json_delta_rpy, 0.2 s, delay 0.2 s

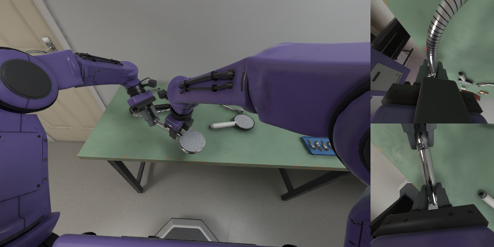R 446 56 100, 11 18 -98, 85 -52 0, 24. L 501 151 95, -47 -47 -75, 84 -49 -22, 23. Camera 129 4 522, 65 3 -76, 5 -100 0

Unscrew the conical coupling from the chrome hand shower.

{"right": {"grip": 0.00}, "left": {"position": {"x": 0.7, "y": -0.5, "z": -0.2}, "rotation": {"roll": -2.4, "pitch": -3.9, "yaw": 0.1}, "grip": 0.38}}
